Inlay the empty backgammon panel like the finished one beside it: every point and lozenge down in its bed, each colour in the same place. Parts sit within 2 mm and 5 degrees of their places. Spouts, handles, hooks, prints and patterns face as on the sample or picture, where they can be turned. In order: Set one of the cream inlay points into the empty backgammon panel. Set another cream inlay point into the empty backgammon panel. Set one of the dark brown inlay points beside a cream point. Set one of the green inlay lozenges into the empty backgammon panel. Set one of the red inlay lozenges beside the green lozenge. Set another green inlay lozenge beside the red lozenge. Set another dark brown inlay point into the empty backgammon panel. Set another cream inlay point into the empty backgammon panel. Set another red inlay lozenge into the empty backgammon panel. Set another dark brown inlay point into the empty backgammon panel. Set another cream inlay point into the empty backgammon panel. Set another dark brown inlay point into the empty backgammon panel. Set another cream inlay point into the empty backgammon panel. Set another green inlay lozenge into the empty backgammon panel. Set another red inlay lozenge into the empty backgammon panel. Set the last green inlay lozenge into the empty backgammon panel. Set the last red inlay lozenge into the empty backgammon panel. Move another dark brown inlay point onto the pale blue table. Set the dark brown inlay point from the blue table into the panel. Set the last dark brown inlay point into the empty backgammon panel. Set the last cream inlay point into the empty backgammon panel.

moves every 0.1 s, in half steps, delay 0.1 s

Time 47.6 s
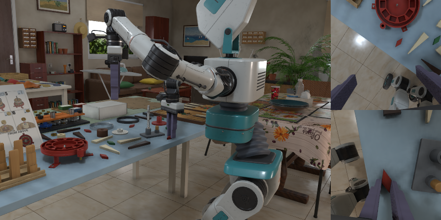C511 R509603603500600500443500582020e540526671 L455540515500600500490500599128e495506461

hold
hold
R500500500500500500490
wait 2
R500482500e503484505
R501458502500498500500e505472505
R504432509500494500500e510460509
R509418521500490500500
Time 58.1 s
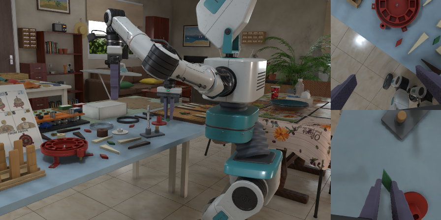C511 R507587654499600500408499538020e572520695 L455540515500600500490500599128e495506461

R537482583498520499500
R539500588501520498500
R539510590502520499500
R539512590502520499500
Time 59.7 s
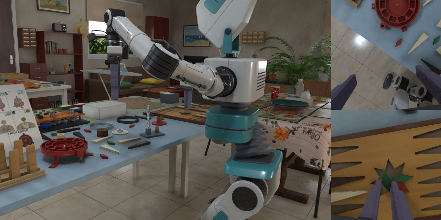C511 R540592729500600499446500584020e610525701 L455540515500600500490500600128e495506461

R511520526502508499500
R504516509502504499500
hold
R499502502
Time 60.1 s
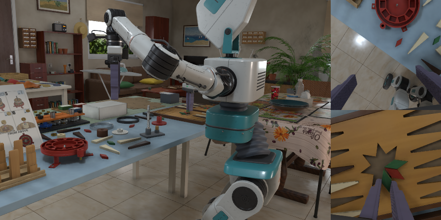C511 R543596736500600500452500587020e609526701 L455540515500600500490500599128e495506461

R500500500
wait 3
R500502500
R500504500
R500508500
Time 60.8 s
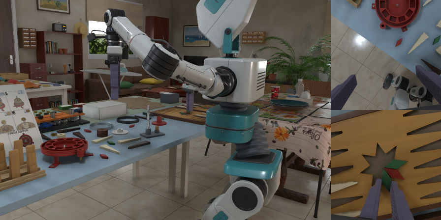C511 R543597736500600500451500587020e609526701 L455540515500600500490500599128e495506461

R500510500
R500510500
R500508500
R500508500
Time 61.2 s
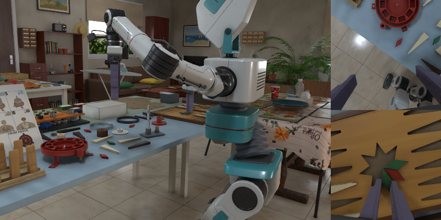C511 R543599736500600500451500587020e609527701 L455540515500600500490500599128e495506461

R500510500500500500510
R500506500500500500506
hold
hold
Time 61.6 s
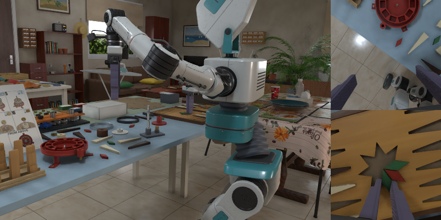C511 R543600736500600500451500587030e609527701 L455540515500600500490500599128e495506461

hold
hold
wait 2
R500488500
R500476500
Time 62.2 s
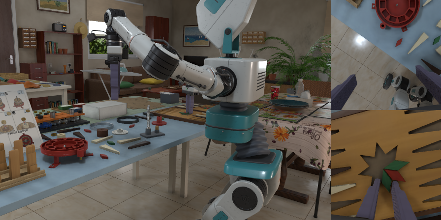C511 R543600736500600500451500587026e609527701 L455540515500600500490500599128e495506461

R499468502
R500466500500500500514
R500466500
R500464500
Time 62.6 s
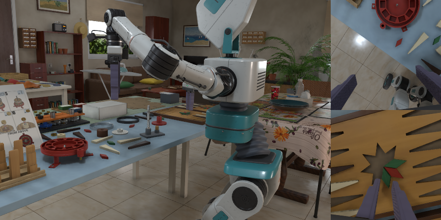C511 R543593736500600500451500587026e610525701 L455540515500600500490500599128e495506461

R500464500
R500466500
R500480500
hold
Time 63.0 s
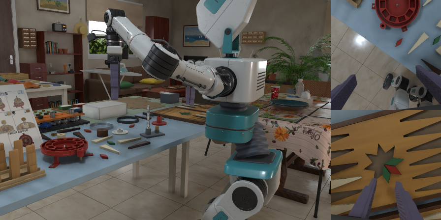C511 R543586736500600500451500587040e609524701 L455540515500600500490500599128e495506461

hold
B499500501
B493500509
B483500524
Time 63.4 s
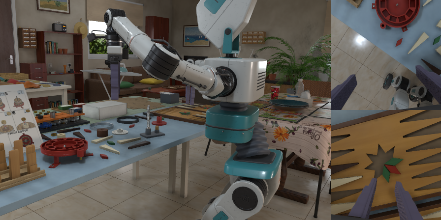C511 R543585736500600500451500587040e609524701 L455540515500600500490500599128e495506461

R499498498 B471499541
L504498495 B461498554
B455497563
R501498498 L502500499500498500500 B454497566
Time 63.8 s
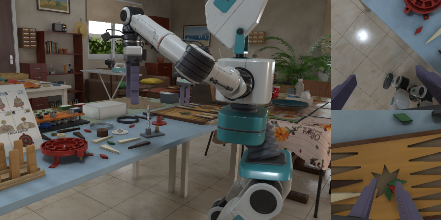C511 R532585723500600500440500580040e603524698 L476540492500600500476500597128e518506447

B456498563
L500500500 B461498555
B469498543
R501502504 B480499528
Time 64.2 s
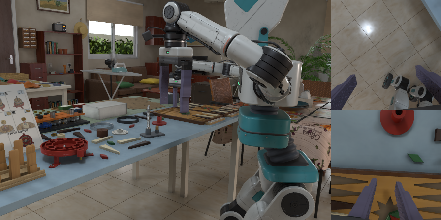C511 R521585703500600500426500568040e596524691 L508540466500600500458500591128e559507428

L495500505 B493500513
R499502502 B506500509
L495502503 B517500519
R496502499 L498502499 B528501535
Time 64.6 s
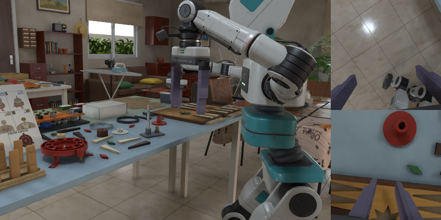C511 R513585697500600500422500563040e588524690 L514540460500600500453500588128e571506425

B537502549
L499502498 B545503559
B550503566
R498500499 L501500498 B553503570
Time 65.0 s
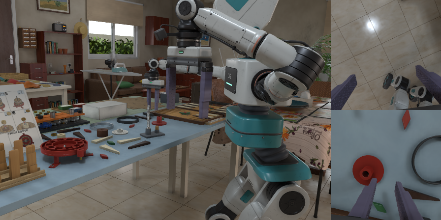C511 R471585678500600500413500549040e545524683 L513540444500600500438500579128e575506419

R499500498 B554503571
B552504569
B548503564
B541503555
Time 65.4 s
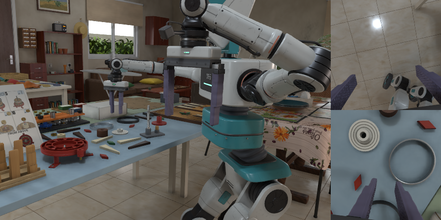C511 R424585645500600500404500529040e496524665 L515540425500600500423500564128e582507414

B533502544
R501498502 L501500502 B523501531
R503498503 L499500502 B512500517
R503500505 L499498504500502500500
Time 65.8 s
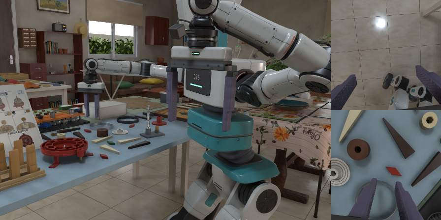C511 R405585625500600501402500519040e475524653 L517540416500600500417500556128e585506412

R503500505
hold
hold
hold
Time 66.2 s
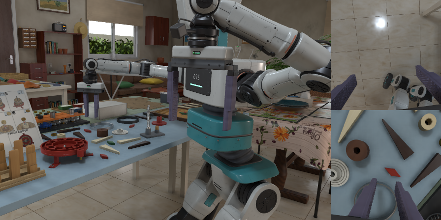C511 R406585626500600500402500519040e476524654 L518540417500600500417500556128e585506412

R496498491500506500500
R493496479500516500500
R491496474500530500500
R491498474500542500500
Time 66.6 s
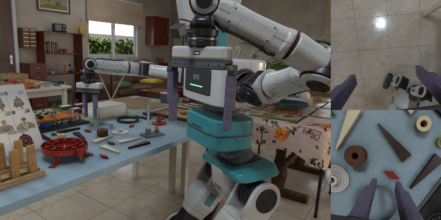C511 R405585623500600500405500531040e473524652 L518540417500600500417500556128e585506412

R491500474500554500500
R493500475500560500500
R493500475500562500500
R490500476500564500500
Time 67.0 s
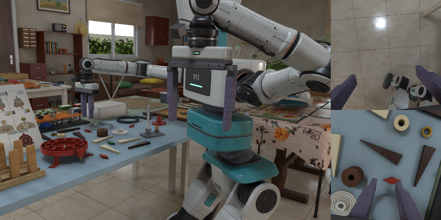C511 R403585618500600500423500564040e471524649 L518540417500600500417500556128e585506412

R490500476500564500500e488496484
R491500474500564500500e490492485
R491502474499564502500
R493504475500564500500
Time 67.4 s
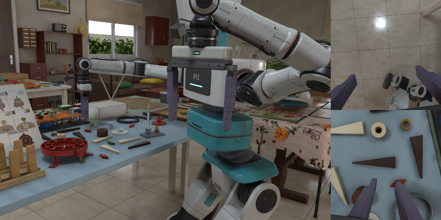C511 R401585612500600500468500595040e468523645 L518540417500600500417500556128e585506412

R492506477500564500500
R492508477500562500500
R492512477500562500500
R491514479500564500500
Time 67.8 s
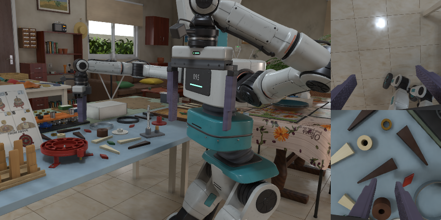C511 R399587606500600500516500599040e465524641 L518540417500600500417500556128e585506412

R493518481500564500500
R494520484499564502500e494500490
R495522488499564502500
R498522491500562500500
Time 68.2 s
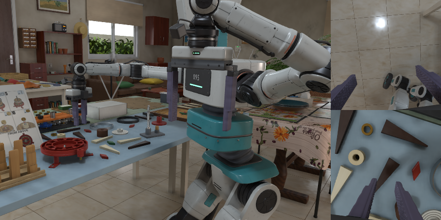C511 R397591603500600500561500580040e463525639 L518540417500600500417500556128e585506412

R500526494500550500500
R497526495500538500500
R499522498500524500500
R501516498500510500500
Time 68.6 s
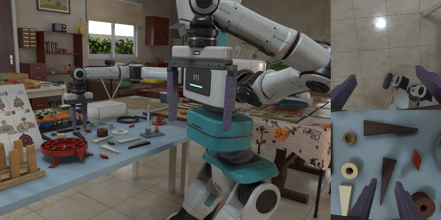C511 R397596602500600501582499558040e463527638 L518540417500600500417500556128e585506412

R500508500
hold
R500502500500500500500
hold
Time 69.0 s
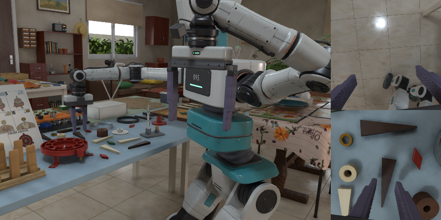C511 R397597602500600501582500557040e463528638 L518540417500600500417500556128e585506412

R500502500500500500497
R501514498
R501526496
R503528497
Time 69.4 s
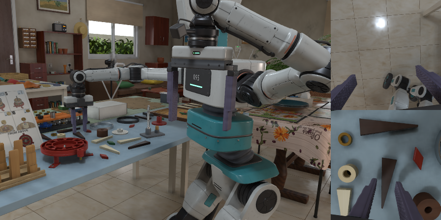C511 R397600601500600501582499557038e463528638 L518540417500600500417500556128e585506412

R502522499
R500514500
R498508501
hold
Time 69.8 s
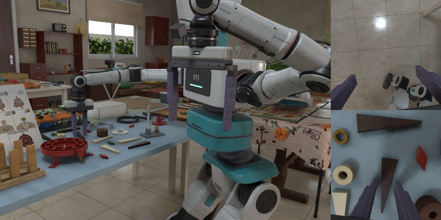C511 R397604601500600501582499557037e463530637 L518540417500600500417500556128e585506412

hold
R500500500500500500476
hold
hold
hold
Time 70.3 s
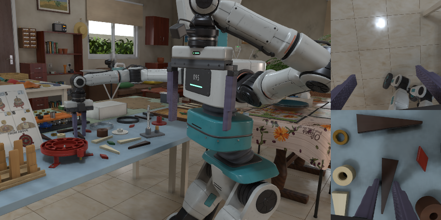C511 R397604601500600501582499557022e463531637 L518540417500600500417500556128e585506412

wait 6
R502500501
hold
hold
hold
R502480501
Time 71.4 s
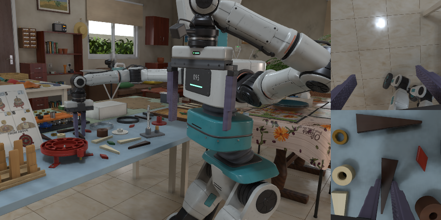C511 R398604601500600501582499557022e463531638 L518540417500600500417500556128e585506412

R501458502500498500500
R506430508e506470514
R515416519500496500500e514466523
R534430543e529474544
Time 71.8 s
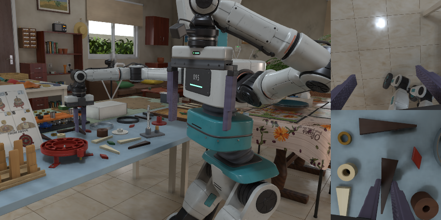C511 R398595602500600500582500557022e464527639 L518540417500600500417500556128e585506412

R550458566500496500500
R562480582499494498500
R565494587499494498500
R567500588501496498500
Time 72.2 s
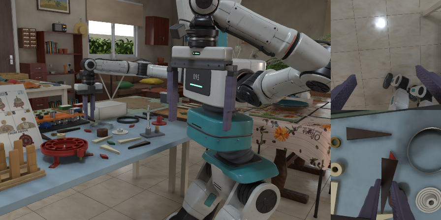C511 R410584618499600500579501561022e478524656 L518540417500600500417500556128e585506412

R567500586501496498500
R567500586501496498500
R567500588501494498500
R567500588
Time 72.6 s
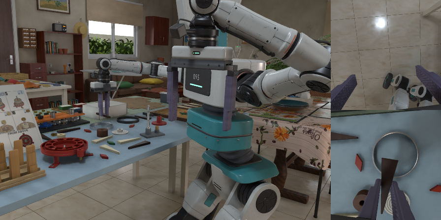C511 R425585637500600500577500564022e496526668 L518540417500600500417500556128e585506412

R567500588500496500500
R567500588500494500500e582508527
R567500588501494498500e579512520 Le496502499
R565500587501496498500e575512515
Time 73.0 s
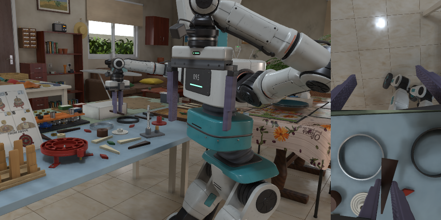C511 R440585656499600500574501567022e515528675 L518540417500600500417500556128e584507412

R565500587501496498500e572508510
R567500588502496499500e573508506
R565498587502496501500
R565500587500496500500
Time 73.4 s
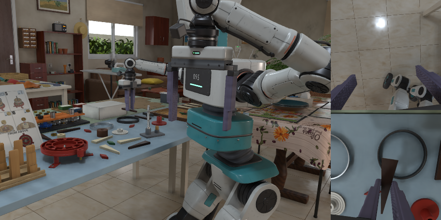C511 R455584675500600500572500569022e531529676 L518540417500600500417500556128e584507412

R567500588501494498500
R567500588e549504495
R567500588502496501500e545506494
R567500588500494500500e537504494
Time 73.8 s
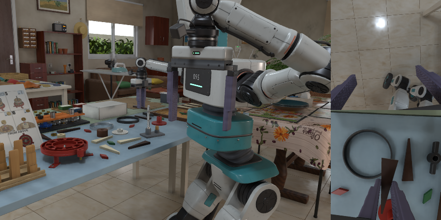C511 R469584695500600500570500572022e542530675 L518540417500600500417500556128e584507412

R567500588501494498500
R565502587502496499500
R564504589502496501500
R567510588502494501500
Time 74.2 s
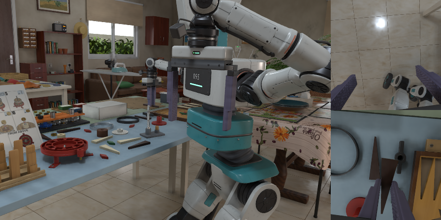C511 R484585714500600499567500574022e547529674 L518540417500600500417500556128e585507412

R565516587
R560528581502496499500
R554540574502494499500
R539546555
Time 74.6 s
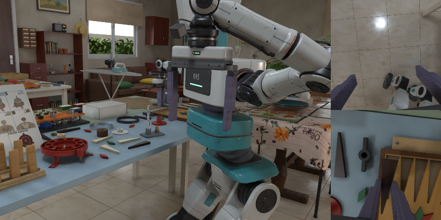C511 R497588730500600499565501576022e546529675 L518540417500600500417500556128e585507412

R520544531502496501500
R506532514
R501520504
hold
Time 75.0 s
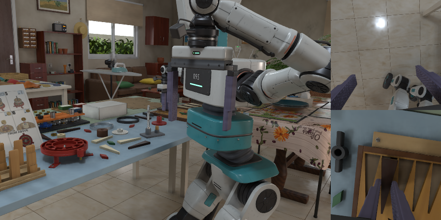C511 R503598738500600500562500578022e543532675 L518540417500600500417500556128e585507412

R500502500
hold
hold
hold
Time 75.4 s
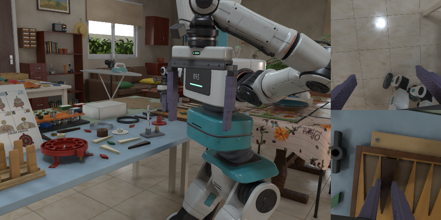C511 R503599738500600500562500578022e543532675 L518540417500600500417500556128e585507412

R498504501
R498508501502498501500
R498506499
R499502498
R498502499
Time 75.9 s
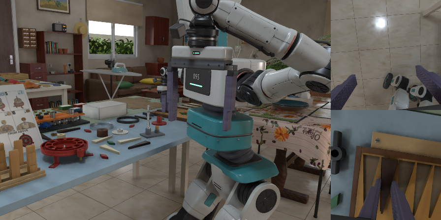C511 R502600738500600501561499579022e544532675 L518540417500600500417500556128e585506412

R499502502
R499502502498500499500
R500502500498500499510
R500502500500500500505
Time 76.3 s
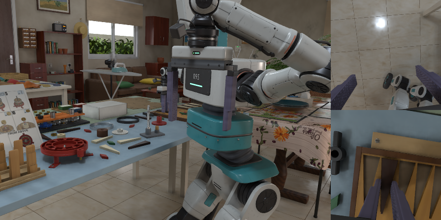C511 R502600738500600500562500579022e543532675 L518540417500600500417500556128e585506412

hold
hold
hold
hold
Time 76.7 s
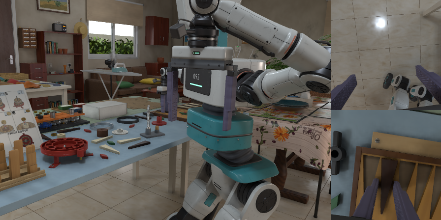C511 R502600739500600500562500579026e543532675 L518540417500600500417500556128e585507412

R501498498
R503486497
R505476497
R503482497
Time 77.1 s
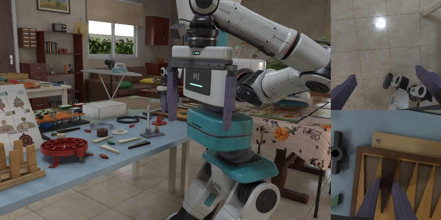C511 R503598738500600500562500579027e544531675 L518540417500600500417500556128e585506412

hold
hold
R500500500500500500481
R500500500
hold
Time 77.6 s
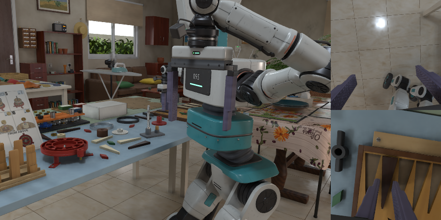C511 R503597738500600500562500579027e544531675 L518540417500600500417500556128e585506412

hold
hold
hold
R500502500
R500506500
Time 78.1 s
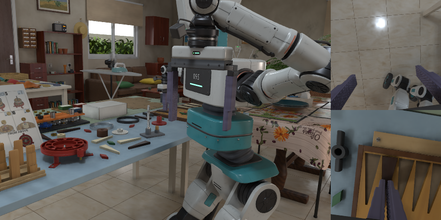C511 R503597738500600500562500579005e544531675 L518540417500600500417500556128e585506412

R500512500
R500518500
R499522502
R499526502
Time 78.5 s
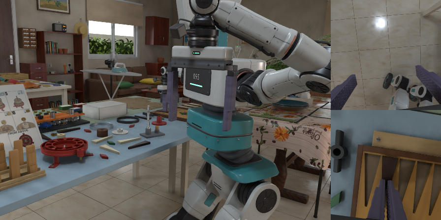C511 R503599738500600500562500579005e544532675 L518540417500600500417500556128e585506412

R499528502
R499530502
R499530502498500499500
hold
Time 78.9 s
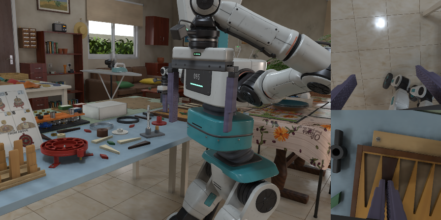C511 R503599738500600501562499579005e543532675 L518541416500600501417499556128e585507412

hold
R499508502
R500486500
R497468497
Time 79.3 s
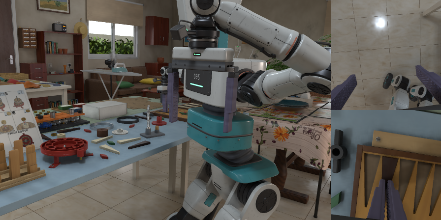C511 R503599738500600500562500579005e544532675 L518540417500600500417500556128e585507412

R492454485500500500535
R475454462500502500500
R459456439
R450464421500502500500
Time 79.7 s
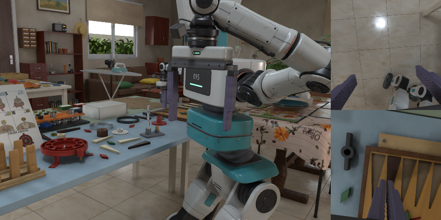C511 R500591734500600500562500578011e546529675 L518540417500600500417500556128e585506412

R444476413500504500500
R440488410
R439494408498502501500e496512501
R439498406498504501500e484512504
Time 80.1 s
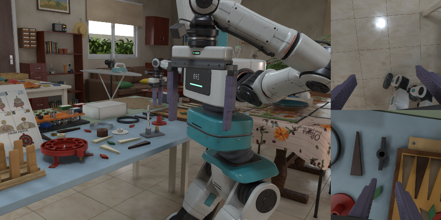C511 R486585713500600501564499577040e549529674 L518540417500600500417500556128e584507412

R439498408e480506505
R438500410498502499500e473488507
R441502408498504499500e469478508
R439500408e460484507
